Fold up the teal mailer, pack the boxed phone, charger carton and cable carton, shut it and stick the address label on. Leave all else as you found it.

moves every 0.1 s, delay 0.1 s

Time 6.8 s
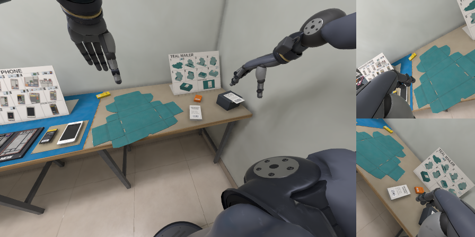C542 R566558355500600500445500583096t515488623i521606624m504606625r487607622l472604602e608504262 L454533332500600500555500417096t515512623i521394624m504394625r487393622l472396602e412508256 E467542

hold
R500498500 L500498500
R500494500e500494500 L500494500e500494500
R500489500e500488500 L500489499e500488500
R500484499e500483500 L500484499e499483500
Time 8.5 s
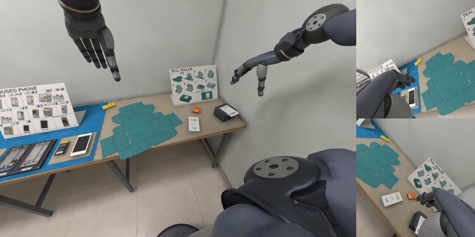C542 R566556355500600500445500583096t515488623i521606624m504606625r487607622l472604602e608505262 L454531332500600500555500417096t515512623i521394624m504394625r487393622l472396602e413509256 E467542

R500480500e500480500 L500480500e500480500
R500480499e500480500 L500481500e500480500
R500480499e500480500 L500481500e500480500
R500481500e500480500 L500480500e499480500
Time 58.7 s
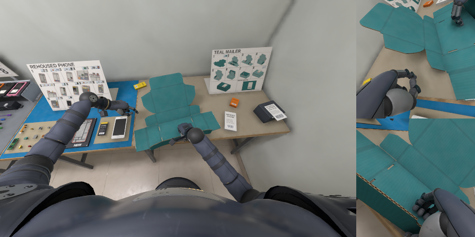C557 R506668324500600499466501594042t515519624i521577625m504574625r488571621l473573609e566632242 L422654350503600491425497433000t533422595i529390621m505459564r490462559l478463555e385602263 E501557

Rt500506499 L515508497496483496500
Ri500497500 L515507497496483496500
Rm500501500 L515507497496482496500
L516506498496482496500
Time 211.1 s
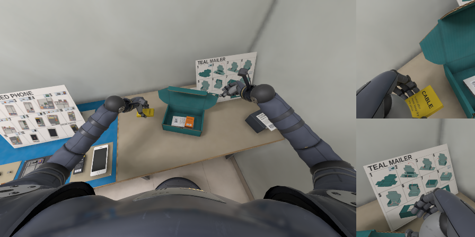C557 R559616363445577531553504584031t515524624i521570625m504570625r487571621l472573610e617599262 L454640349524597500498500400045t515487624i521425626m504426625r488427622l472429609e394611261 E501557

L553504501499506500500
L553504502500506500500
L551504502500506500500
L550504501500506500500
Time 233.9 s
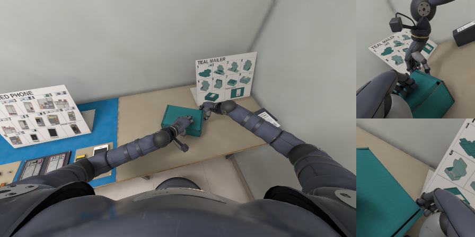C557 R539659356480598495477500597052t515513624i521580625m504580625r488581622l473582609e607602274 L514652328533591525450540423064t515490625i521411626m504411625r488415622l473413609e411620266 E501557

Lm500504501
L500503500m500505501
Lr500501500
Lm500506501
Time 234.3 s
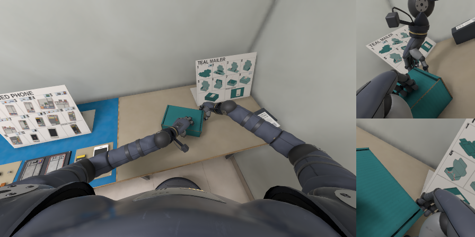C557 R539659356480598495477500597052t515513624i521580625m504580625r488581622l473582609e607602274 L514654328532592524449538423062t515491625i521415626m504412625r488415622l473413609e412621266 E501557

Lm500506500
Lm500507500
R501497501t500505500i500496500m500496500r500496500l500494500 L500501500t500497500i500503500r500504500l500504500
R505484503i500495500m500495500r500495500 L500488500t500489500i500511500m500513500r500512500l500511500
R510470506t500509500i500491500m500492500r500491500l500490500 L499474500499501501500
R514466504501500500500t500511500i500489500m500489500r500489500l500494500 L497469504500503501500t500497500i500501500m500501500r500504500l500503500
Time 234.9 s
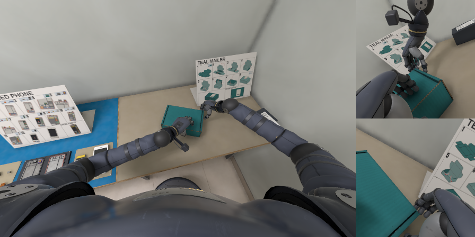C557 R541654357480598495477500597044t515517624i521576625m504576625r488577622l473577609e608601274 L514651327532592523449537422048t515485625i521422626m504421625r488423622l473421610e411620266 E501557

R519471500504500500500t500504500i500498500m500499500r500494500 L495476508500507503500t501483496i500509498m500505499r500502500l500502500
R531482491508500500500t500501500i500498500m500498500r500497500l500497500 L492487514499511505500t500499499i500504499m500501499
R542493481512501499500t500500499i500499500m500499500r500497500l500496500 L488495519498514507500t501486497i500511498m500506499
R547498477515501499500t500505499i500495500m500496500 L487497521498515507500t499506502i500498501m500502501
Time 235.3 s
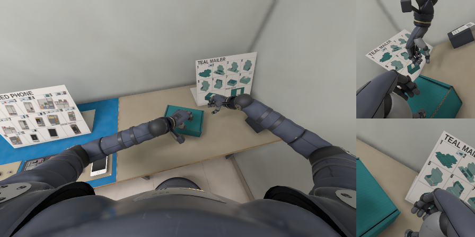C557 R552644355480598504478491597032t515523625i521570625m504571625r488569622l473571609e616595269 L511643332529594518437533429032t516475623i521430625m504426625r488426622l473424609e407612276 E501557

R548499476516500499500t500503500i500497500r500498500 L487497521499516507500
R548499475516500499500t500502500m500499500 L487497520498516507500
R546499476516501499500t500506499i500497499m500498499e521474455 L486498520498515507500t500503500
R539499479514501500500t500501500i500499500m500499500 L488498517498513506500e498465524
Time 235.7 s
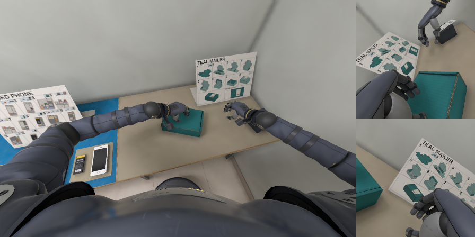C557 R573643346482594528478468592025t515527624i521566625m504568625r488566622l473568609e629585248 L505642341521597510419524446036t515479625i521428626m504428626r488427622l473425609e401596291 E501557

R533500483511500500500t500504500i500497500m500499500 L490498515499511505500e500471518
R532501484510500499500t500498501i500501501m500499501 L491498514499510505500e502477514
R534501483511500499500i500501500m500499500 L490499514499511505500e505481513
R537501481512501500500 L490499515498512505500
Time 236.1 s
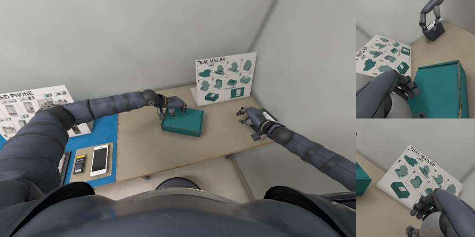C557 R588642339483588544478453585021t515529624i521565626m504566625r488566622l473568609e632581231 L500641347515599506409516461036t515479624i521428626m504428626r488427622l473425609e401583299 E501557

R542501480513501499500 L490498517498513506500
R546501478515501499500 L489498518499514507500
R548501477516502499500 L487498519499515507500
R549502476516502499500 L487498519499516507500
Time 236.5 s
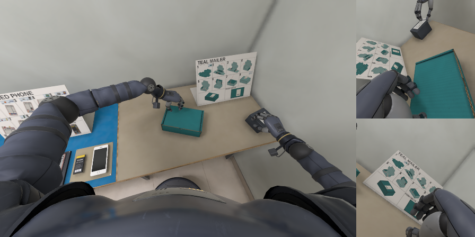C557 R607641330484577562478436573023t515528624i521566625m504566625r488566622l473568609e625590212 L495640355506600502402506480036t515479624i521428626m504428626r488427622l473425609e405578304 E501557

R549502476516501499500 L491498515499512505500
R548501477516501499500 L496499507499506503500
R547501478516501499500
R547501478516501500500
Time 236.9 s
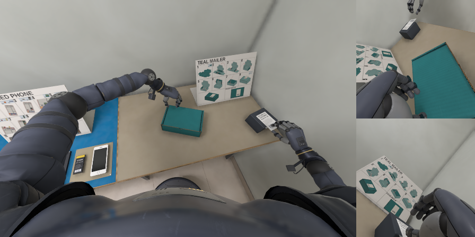C557 R629641320486560579477420556023t515528624i521566625m504566625r488566622l473568609e616599204 L491640360500600499400500494036t515479624i521428626m504428626r488427622l473425609e411577307 E501557

R536500482512501500500
R516499492
R502500500501500500500
R499500501
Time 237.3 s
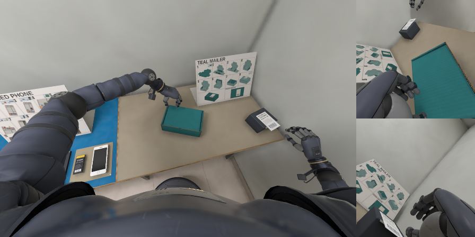C557 R641640315487548587478413545023t515528624i521566625m504566625r488566622l473568609e613603207 L491640360499600499400499494036t515479624i521428626m504428626r488427622l473425609e411577308 E501557

hold
R500506503
R501517509
R501524514t500503499i500499500r500499500l500499500
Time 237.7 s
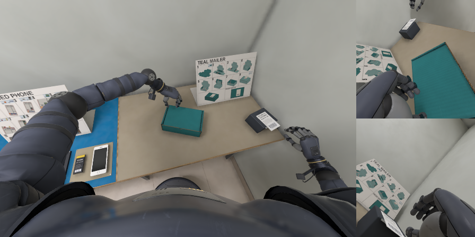C557 R641643316487548587478413545023t515528624i521566625m504566625r488566622l473568609e614604209 L491640360500600500400499494036t515479624i521428626m504428626r488427622l473425609e412577308 E501557

R501525516t501508498i500496499m500498499 L500500501
R500520518t500502500i500499500m500499500
R497511521t500504499i500498499m500499500
R495504521t499496501i500501501
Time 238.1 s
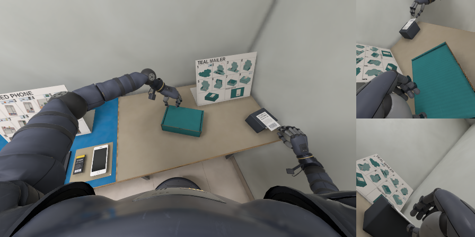C557 R641652322487548587478413545016t516533623i521563625m504565625r488565622l473567609e612609220 L491640360499600499400499494036t515479624i521428626m504428626r488427622l473425609e412577307 E501557

R495502518
R496501512
R498500506
hold
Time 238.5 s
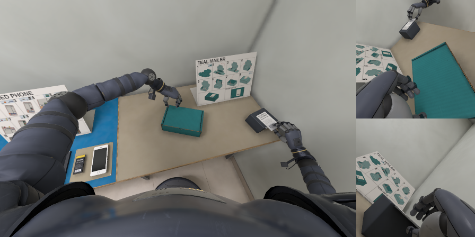C557 R639653330487548587478413545020t515530624i521564626m504565625r488565622l473567609e612611227 L491640360499600499400499494036t515479624i521428626m504428626r488427622l473425609e412577308 E501557

hold
Rt500505500i500493499m500496500r500494500l500496500
hold
Ri500494500m500496500r500494500l500496500
Rt500504500i500496500m500496500r500494500l500496500
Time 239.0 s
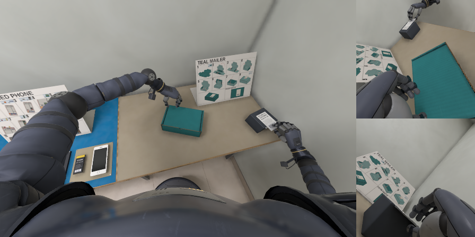C557 R639653330487548587478413545011t515533624i521558625m504561625r488560622l473564609e612611227 L491640360500600499400499494036t515479624i521428626m504428626r488427622l473425609e412577308 E501557

Rt500504500i500496500m500496500r500494500l500496500
Rt500504500i500495500m500496500r500494500l500496500
Rt500504500i500500499m500496500r500495500l500496500
Rt500504500i500501499m500496500l500496500
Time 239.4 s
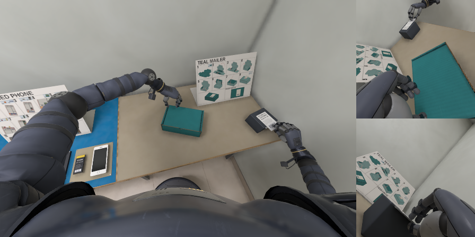C557 R639653330487548587478413545004t515537624i521556626m504556625r488553622l473559609e612611227 L491640360500600499400499494036t515479624i521428626m504428626r488427622l473425609e412577308 E501557

R499500500t500505500m500495500l500496500
Rt500502499i500499500m500501500l500495500
Rt501506497i500496499m500499499
Rt502511495i499493498m501498498
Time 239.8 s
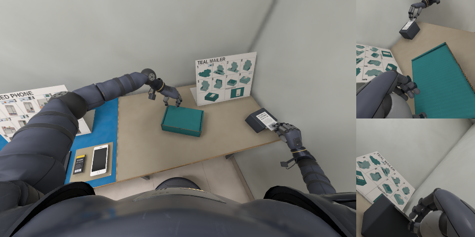C557 R639653330487548587478413545002t514539625i521557625m504554626r488551622l472555609e611611227 L491640360499600499400499494036t515479624i521428626m504428626r488427622l473425609e412577308 E501557

Rt502513495i499492497m501496498
Rr500498499
hold
hold
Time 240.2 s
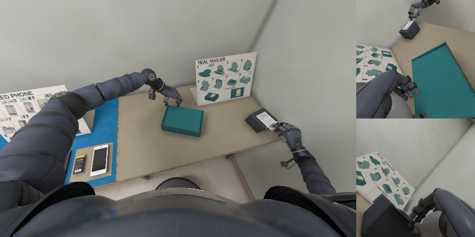C557 R639653330487548587478413545000t514541623i521556625m504554625r488551622l473552609e612611227 L491640360500600499400499494036t515479624i521428626m504428626r488427622l473425609e412577308 E501557

hold
hold
R501497493t502510497
R501492487
R502488481
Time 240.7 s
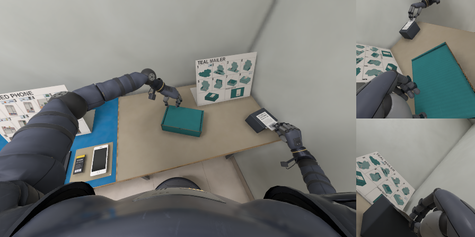C557 R639652330487548587478413544000t514542623i521556625m505554625r487551622l473552609e612611226 L491640360499600499400499494036t515479624i521428626m504428626r488427622l473425609e412577307 E501557

R502484481r501497498
R502482482i500493498r500498499
R502480484
R501479484
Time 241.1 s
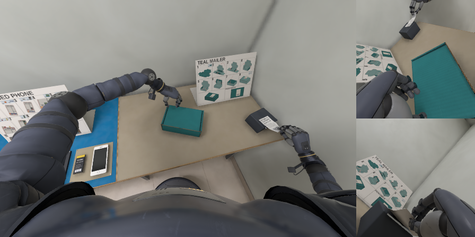C557 R640647323487548587478413545000t515543623i521555625m505554625r488548621l473552609e613607216 L491640360500600500400499494036t515479624i521428626m504428626r488427622l473425609e412577308 E501557

R500478484
R498475484
R496472486
R491472489
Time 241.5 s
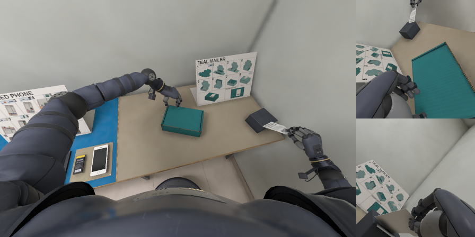C557 R640636315487548587478414545000t515543623i521554625m505554625r487548621l473552609e614601205 L491640360500600499400499494036t515479624i521428626m504428626r488427622l473425609e412577308 E501557

R484474493500501500500
R470482501500503500500
R456491507501505500500
R449496510501506500500
